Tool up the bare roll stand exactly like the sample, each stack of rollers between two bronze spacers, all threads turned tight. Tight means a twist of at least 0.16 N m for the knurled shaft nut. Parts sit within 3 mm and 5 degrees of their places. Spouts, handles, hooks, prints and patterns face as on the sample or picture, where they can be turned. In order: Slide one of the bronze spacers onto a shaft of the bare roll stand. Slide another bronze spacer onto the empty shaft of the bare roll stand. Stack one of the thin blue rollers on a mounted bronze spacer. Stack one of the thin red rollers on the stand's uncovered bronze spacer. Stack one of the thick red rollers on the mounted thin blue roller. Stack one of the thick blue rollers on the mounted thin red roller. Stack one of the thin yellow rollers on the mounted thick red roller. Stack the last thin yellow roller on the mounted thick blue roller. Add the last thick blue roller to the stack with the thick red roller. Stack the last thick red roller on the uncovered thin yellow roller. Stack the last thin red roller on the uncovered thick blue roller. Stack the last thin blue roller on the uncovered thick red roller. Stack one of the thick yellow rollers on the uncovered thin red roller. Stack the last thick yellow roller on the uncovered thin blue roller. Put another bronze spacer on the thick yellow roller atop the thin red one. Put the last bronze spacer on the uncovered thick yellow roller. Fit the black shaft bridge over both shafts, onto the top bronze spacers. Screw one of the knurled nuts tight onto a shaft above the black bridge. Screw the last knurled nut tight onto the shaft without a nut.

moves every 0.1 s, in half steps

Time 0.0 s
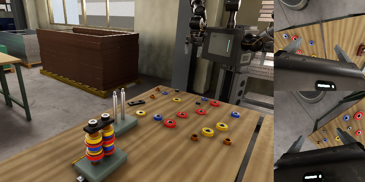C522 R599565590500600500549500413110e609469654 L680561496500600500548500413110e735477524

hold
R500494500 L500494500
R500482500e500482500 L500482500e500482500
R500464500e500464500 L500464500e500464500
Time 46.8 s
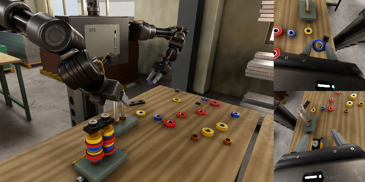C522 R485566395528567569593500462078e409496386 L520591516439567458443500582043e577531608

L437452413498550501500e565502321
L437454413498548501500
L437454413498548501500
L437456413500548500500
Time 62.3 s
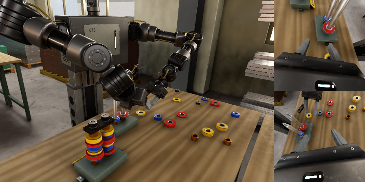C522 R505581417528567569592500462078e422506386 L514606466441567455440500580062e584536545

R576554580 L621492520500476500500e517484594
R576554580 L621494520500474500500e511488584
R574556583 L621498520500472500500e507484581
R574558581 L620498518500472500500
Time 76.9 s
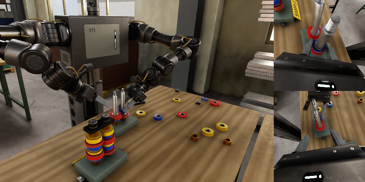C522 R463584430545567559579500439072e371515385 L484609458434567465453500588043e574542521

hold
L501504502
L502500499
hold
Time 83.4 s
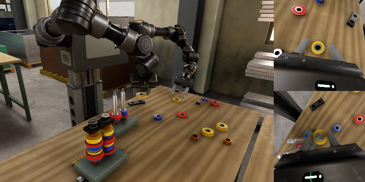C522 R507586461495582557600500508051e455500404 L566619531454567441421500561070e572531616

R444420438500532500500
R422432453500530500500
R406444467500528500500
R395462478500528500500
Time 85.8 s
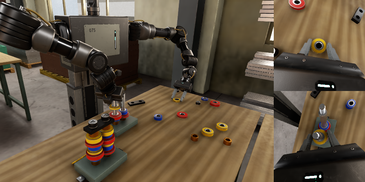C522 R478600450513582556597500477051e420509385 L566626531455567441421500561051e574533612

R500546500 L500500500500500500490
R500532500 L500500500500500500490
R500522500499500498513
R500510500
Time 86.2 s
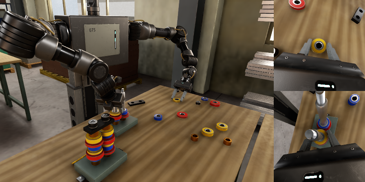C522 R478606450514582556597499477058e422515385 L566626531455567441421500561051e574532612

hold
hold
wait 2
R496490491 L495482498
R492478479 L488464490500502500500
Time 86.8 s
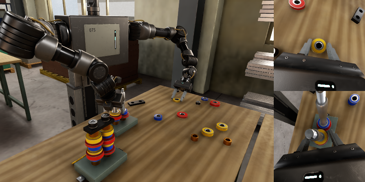C522 R478606450514582556597499477064e421515384 L566626531455567441421500561051e574532613

R485460461 L470440471500504500500
R476448449 L449426455500508500500
R466438438 L433422442500510500500
R455436438500500500497 L426428434500512500500
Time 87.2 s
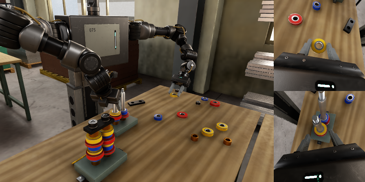C522 R474597441514582556597499477064e411508383 L558613524453567443423500564051e574529614

R446440443 L424436429500512500500
R444448453e417480502 L421440427500512500500
R450464465e432492502 L419444428498512501500
R464478477 L417446427498512501500
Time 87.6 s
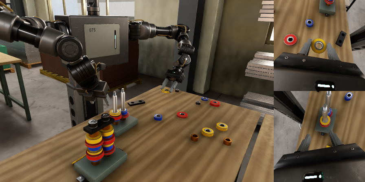C522 R464586431514582556597499476061e395503383 L542602510449568447429500570051e579528605

R481490490 L418448426500512500500e536482409
L418450426501512502500
R500500500 L418452424501512502500
L416452425498512501500
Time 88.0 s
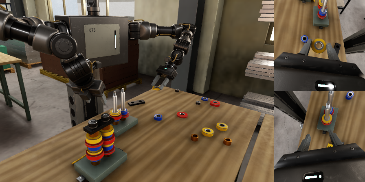C522 R461585430514582556597499477061e392502384 L527592496444568452434500575051e585525586

L415452423498512501500
L413452424498512501500e508470369
L415454423500512500500
L415456423500512500500
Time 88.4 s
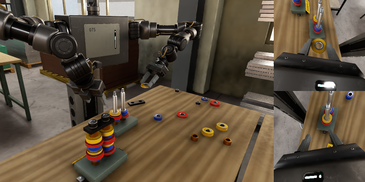C522 R461585430514582556597499477061e393502384 L510583481441567456441500581051e587520560

L416460425500514500500
L418460424498512501500
L416466425498512501500e462472378
L419474428500512500500
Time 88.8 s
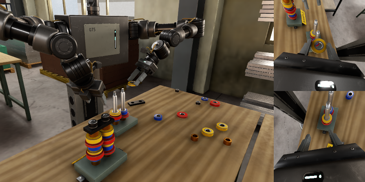C522 R461585430514582556597499477061e393502384 L494576466437567461448500585051e582515535

L436490443500510500500
L458504463
L483510483498502501500
hold
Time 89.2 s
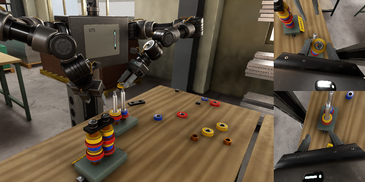C522 R461585430514582556597499477061e392502384 L484576457435567465452500588051e576514522

L503500501
hold
hold
hold
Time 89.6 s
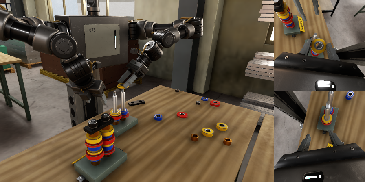C522 R461585430514582556597499477061e392502384 L484576457435567464452500588051e576515522

L501508502
L500516504501500502500
L500526504
L501530502
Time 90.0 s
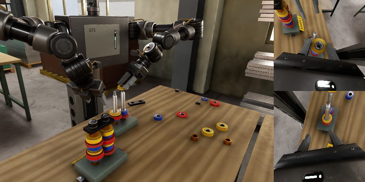C522 R461585430514582556597499477061e392502384 L484579458435567465452500588051e576517521

L501534502
L500538500
L498552501
L501568502e495548493
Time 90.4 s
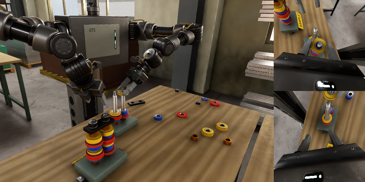C522 R461585430514582556597499476061e392502384 L484586458435567465452500588051e576524521

L501578502e497552497
L503576501e495552498
L501564502e496550501
L501548502
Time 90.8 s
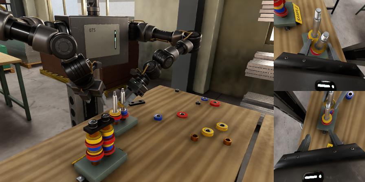C522 R461585430514582556597499476061e392502384 L484601458434567465452499588051e575534520

L501532502
L500520500499500498513
L501512502
L501504502
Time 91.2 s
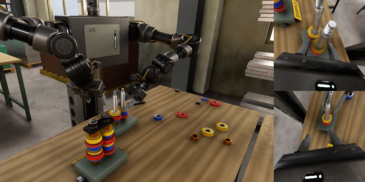C522 R461585430514582556597499477061e392502384 L484606458435567464452500588064e575538520

hold
hold
hold
R518500502 L513492506
R540502504500498500500 L532484516
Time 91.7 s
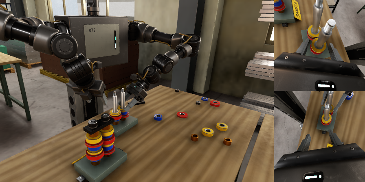C522 R463585430514582556597499476061e393502384 L485605459435567465452500588064e575538521

R573504511 L560474528500496500500
R597506514501496502500 L584472541501494502514
R615508520 L600474548501492502500
R616510524500496500500 L605482550500490500500e536468606
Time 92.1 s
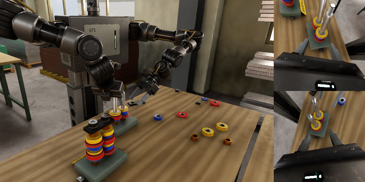C522 R482586433512582557598500479061e411503384 L502600466436567462449500586076e582533536

R615514531 L607488549500488500500
R612516535499496498500 L606492547500486500500
R608520542 L606496547500486500500
R605524552499496498500e611520543 L608500549500486500500
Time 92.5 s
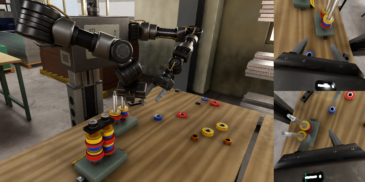C522 R503590440511582557598500482061e434507390 L522599476440567456441500581078e587528558

R597532564e604524548 L608502549500486500500
R587538572499496498500 L608504549500484500500
R574542581 L608506547502484499500
R563546587500496500500 L608506547502484499500
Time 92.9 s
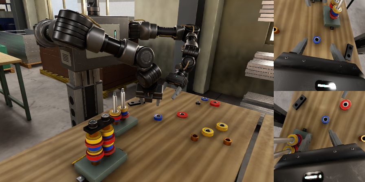C522 R520597454509582557599500484061e453512399 L543600485445567450433500574078e587527576

R556554590 L608508547500484500500
R551560590500496500500 L608510547500482500500e491494561
R545570584 L610512546500482500500e491494550
R538574571499498498500 L610512546500484500500e490494540
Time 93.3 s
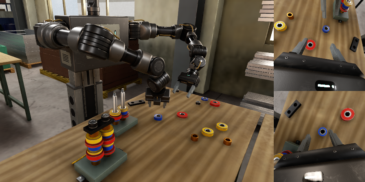C522 R529610471507582557599500487061e467522411 L565601494451567444425500566078e585526588

R524568546 L608514547500484500500
R514552525 L607514545501482497500
R505528507 L607514545501482497500
L610516546502482499500
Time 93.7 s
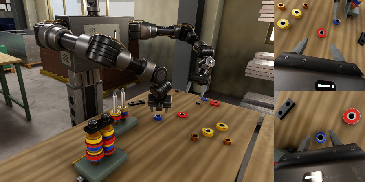C522 R532618476508582557599500487061e473530417 L586604503458567439418500557078e583526594

L608518547500482500500
L607520545500482500500
L608524547500482500500
L605528546500484500500
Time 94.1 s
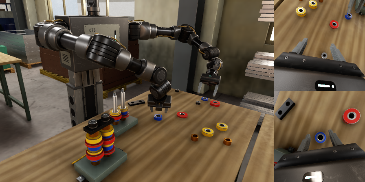C522 R532618476508582557599500487061e472530417 L607608512465567434412499547078e583528594

L602534543499484498500
L594540539501486497500
L567542530502488499500
L539538517
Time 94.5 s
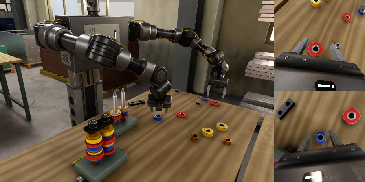C522 R532618476508582557599500487061e472530417 L623616519471567432408499539078e584534587

L515524507
hold
hold
hold
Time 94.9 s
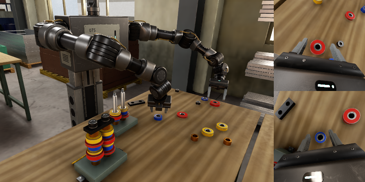C522 R532618476508582557599500487061e472530417 L624618520471567432408500539078e584536585

hold
R498512501498500501500
R497522499
R497530499
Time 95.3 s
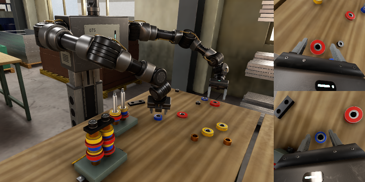C522 R532621476508582557599500487061e473531418 L624618520471567432408500539078e584536585

R499530498
R500528500
R498522501
R500512500
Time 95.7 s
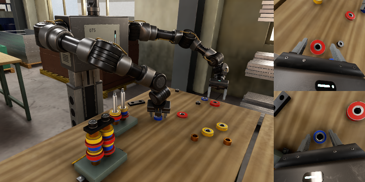C522 R532626476508582557599500487061e473535419 L624618520471567432408500539078e584536585

hold
hold
R500498500500500500460
R500498500500500500460
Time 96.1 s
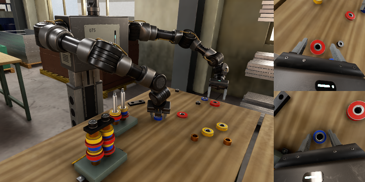C522 R532626476508582557599500487050e473536419 L624618520471567432408500539078e584536585

R500498500500500500460
R498500501500500500460
R498500501500500500490
R500500500500500500490
R500500500500500500490
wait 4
R499484498 L500500500
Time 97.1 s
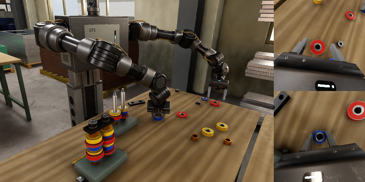C522 R532626476508582557599500487043e473535419 L624618520471567432408500539078e584536585

R498464494
R497434482
R494414466
R492406445500502500500
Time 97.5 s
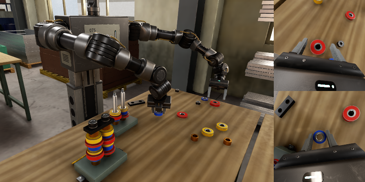C522 R531616473508582556599500487043e471528415 L624618520471567432408500539078e584536585

R489410431500504500500
R482418424
R471420423502504499500
R453424432
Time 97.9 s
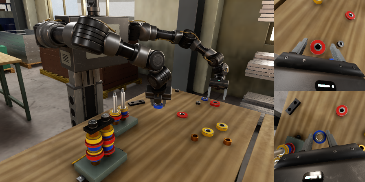C522 R528599459510582556599499484043e462515407 L624618520471567432408500539078e584536585

R434426446501504502500
R419430462501504502500
R410436477500504500500
R401442486500504500500
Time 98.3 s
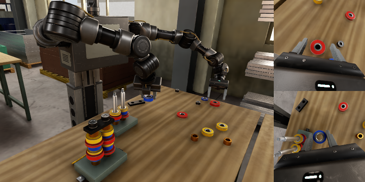C522 R514586450511582556598500481043e446505396 L624618520471567432408500539078e584536585

R397444494
R395448499501504502500
R396454503
R394464504501504502500e400474474
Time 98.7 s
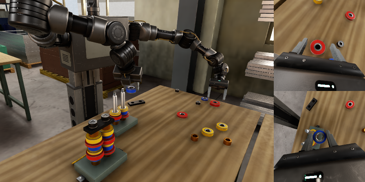C522 R494576450513582555598500478043e427499389 L624618520471567432408500539078e584536585

R398476502e407482480
R422496502500502500500e430496486
R451514501e462510489
R479516502e485512493
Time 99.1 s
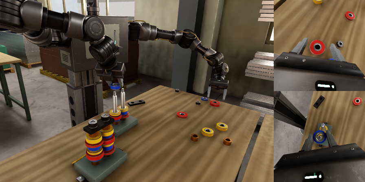C522 R478574450514582555597499477043e413498386 L624618520471567432408500539078e584536585

Re497506497
hold
hold
hold
